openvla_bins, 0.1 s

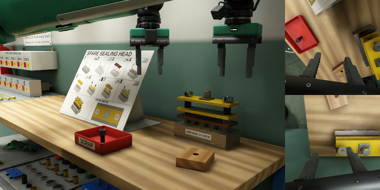R 239 -59 742, 0 99 16, -81 -10 58, 60. L 21 -71 844, 1 100 4, 99 -2 11, 50. Base. Camera 278, -1 -99 -17

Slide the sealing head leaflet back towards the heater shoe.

128 125 120 128 101 124 138 110 126 142 123 123 128 116 128 128 128
